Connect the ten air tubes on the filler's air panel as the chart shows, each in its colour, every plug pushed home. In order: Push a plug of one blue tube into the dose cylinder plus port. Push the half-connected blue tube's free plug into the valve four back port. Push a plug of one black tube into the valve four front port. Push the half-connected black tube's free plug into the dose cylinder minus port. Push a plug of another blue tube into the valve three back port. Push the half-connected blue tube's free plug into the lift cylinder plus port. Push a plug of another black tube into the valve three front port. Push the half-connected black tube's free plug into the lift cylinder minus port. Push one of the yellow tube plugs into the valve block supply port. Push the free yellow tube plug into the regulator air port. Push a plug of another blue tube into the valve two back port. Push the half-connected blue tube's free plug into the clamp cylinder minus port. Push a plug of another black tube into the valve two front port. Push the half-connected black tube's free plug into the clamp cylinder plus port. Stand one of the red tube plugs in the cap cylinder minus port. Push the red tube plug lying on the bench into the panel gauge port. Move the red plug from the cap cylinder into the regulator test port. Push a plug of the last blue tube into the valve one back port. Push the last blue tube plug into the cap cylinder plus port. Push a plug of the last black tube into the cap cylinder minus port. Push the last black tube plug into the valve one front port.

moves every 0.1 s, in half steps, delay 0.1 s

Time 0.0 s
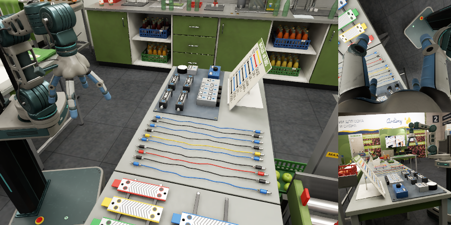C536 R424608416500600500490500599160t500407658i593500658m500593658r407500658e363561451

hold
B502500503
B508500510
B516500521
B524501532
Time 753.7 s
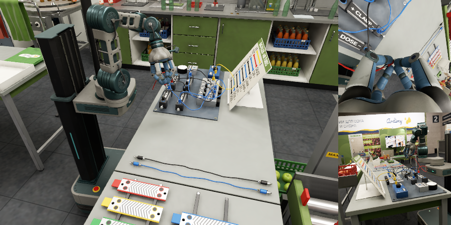C536 R497635500526589461478467408011t500480656i511500651m500510651r484500655e435561484

R534484561515436513500
R532486560515434513500
R531488560513434514500
R532490562509434516500
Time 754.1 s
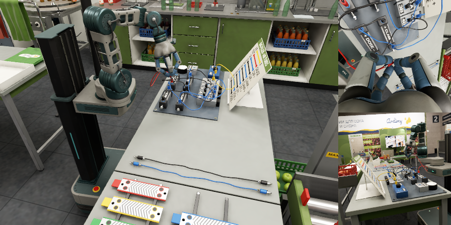C536 R504632513529594484527476407011t500480656i511500651m500510651r484500654e433561481

R535492563507434516500
R534494561506434517500
R534496561503434516500
R535498563503436516500
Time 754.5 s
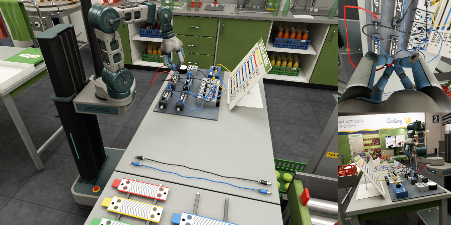C536 R511631529519598500575485435011t500480656i511500651m500510652r484500654e439561488

R535500563500436515500
R533502564498434516500
R534504566496434515500
R534504566493436514500
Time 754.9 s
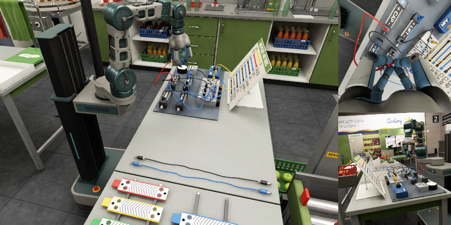C536 R517631542508600504596494473011t500480656i511500651m500510652r484500654e453562498

R532506567491436513500
R531506569490434511500
R533508569487434510500
R530508568486438508500
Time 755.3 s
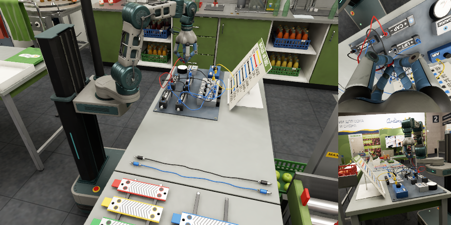C536 R524632556498600497598503521011t500480656i511500651m500510652r484500654e469565513

R527510565487442506500
R523510562488444503500
R521512561485446500500
R520514563482444499500
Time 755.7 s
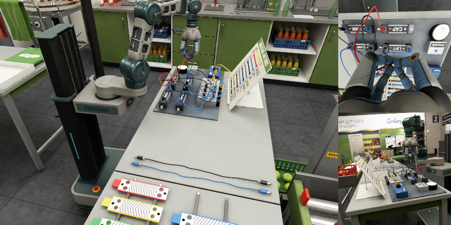C536 R530633569497599488580509559011t500480656i511500651m500510652r484500654e476566537

R517516567479440498500
R518518569479438496500
R518520569480436494500
R519520571479436492500
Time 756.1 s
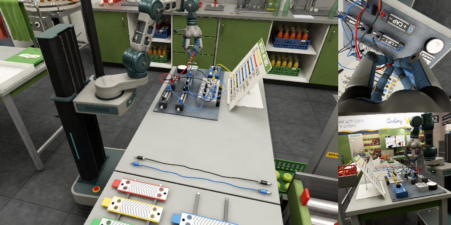C536 R534636585507597477545517587011t500480656i511500652m500510652r484500654e477569565

R521518572479436487500
R519520577481436487500
R520524579482444484500
R519526581483456481500
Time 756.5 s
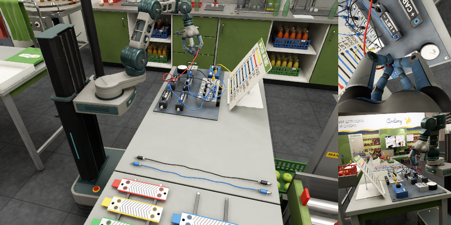C536 R539641600527592471504528596011t500480656i511500652m500510652r484500654e474573578

R515532583482474480500
R512536576484490479500
R509538555487498482500
R505538535491500484500
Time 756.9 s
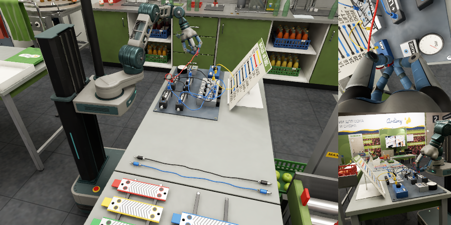C536 R541649616542584465497539592011t500480656i511500652m500510652r484500654e472583595

R503524516t500509496i496500498m500496498r511500494
R499508507498500496500t500507497i498500499m500498499r509500496
R500500500t500504499i503500502m500504502r503500499
Rt500503499i504500502r502500499
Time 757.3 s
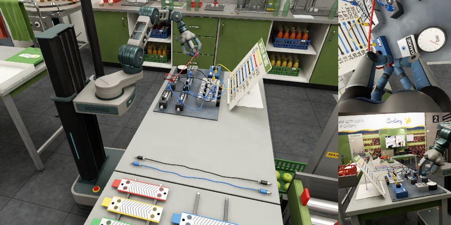C536 R542652618545581463499541591013t500480656i512500652m500511652r483500655e471586598

hold
Rm500502501
hold
hold
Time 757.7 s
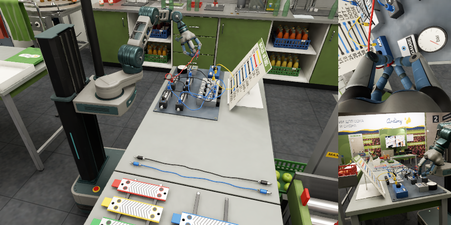C536 R542652618545581463499541591016t500479656i514500654m500514654r482500655e471586598

R490512487
R481526478t500505499i499500500m500499500r505500498
R484538479t500506498i498500499m500498499r507500497
R490542487t500507497i496500498m500495498r509500496
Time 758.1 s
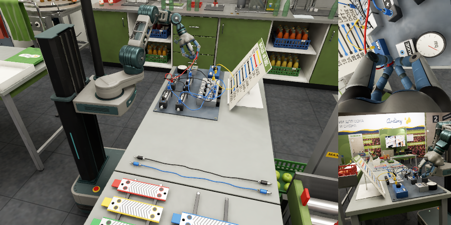C536 R539657615545581463500541591015t500480657i514500653m500514654r482500655e471582593

R494538496t500508496i494500497m500494497r511500495
R497528499t500509496i493500497m500493497r512500494
R499518498t500507496i496500498m500496498r510500495
R502512499t500504498i503500501m500502501r504500498
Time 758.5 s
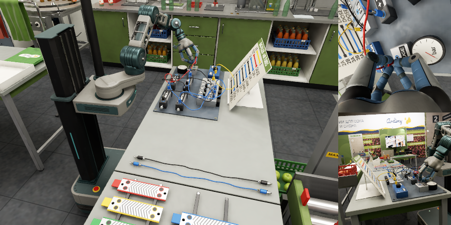C536 R539664614545581463500542591011t500480656i511500652m500511652r483500655e472583593

R500508500
R500506500i502500501m500502501
hold
hold
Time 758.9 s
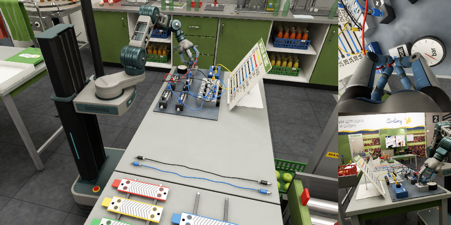C536 R539665614545581463499541591014t500480656i514500653m500513653r482500655e472583593

hold
R500502500
R500504500
hold
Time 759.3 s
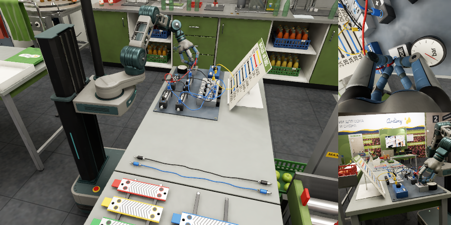C536 R539665614545581463499541591014t500480656i514500653m500513653r482500655e472583593

hold
hold
R500504500
hold
R500504500t500505498i499500499m500499499r506500497
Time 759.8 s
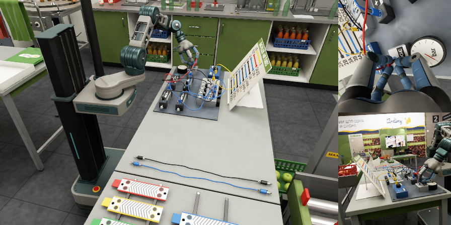C536 R539666614545581463499541591014t500480656i514500653m500513653r482500655e472583593

Rt500506497i497500498m500497498r509500496
Rt500508497i495500497m500495497r511500495
Rt500509496i493500497m500494497r513500494
Rt500510495i492500496m500493496r514500492
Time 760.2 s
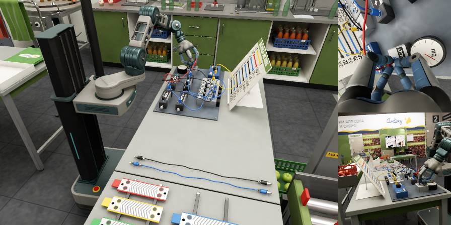C536 R539666614545581463500541591011t500481656i511500652m500511652r483500655e472584593

Rt500514493i488500493m500488493r520500489
R500504500t500519489i481500487m500481487r527500482
R500506500i481500486r527500482
R500508500t500519490i480500487m500481487r526500483
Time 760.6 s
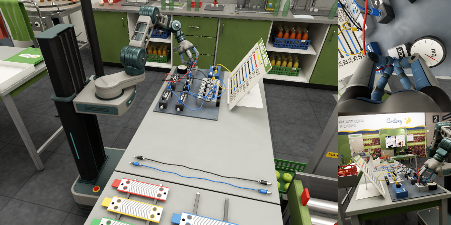C536 R539666614545581463500541591006t500483654i509500651m500509651r485500654e472584593

R500508500502500504500i481500487
R502506499510500513500
R505500496518500520500t500517491r526500483
R504496494520500526500t500512495i489500494m500489494r518500490
